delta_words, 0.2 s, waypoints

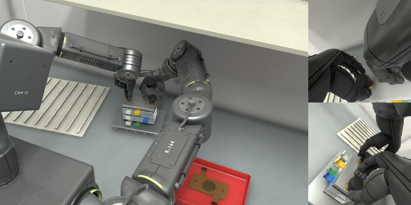R 21 651 853, 0 100 0, -97 0 24, 28, tips 12 19 105, 20 60 106, 5 60 105, -8 33 55, -18 33 49. L -61 651 872, 0 100 0, 24 0 -97, 28, tips 12 -19 105, 20 -59 106, 5 -59 105, -8 -34 55, -18 -33 50. Base. Camera 1575, 2 62 78, 100 -4 0

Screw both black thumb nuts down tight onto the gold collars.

R right 1 down 1 cw 1 close 19t500506500i500494500m500496501r500500499l500500501 L down 1 away 1 cw 1 close 20t500494500i500507500m500505500r500500500l501501499 B501500500
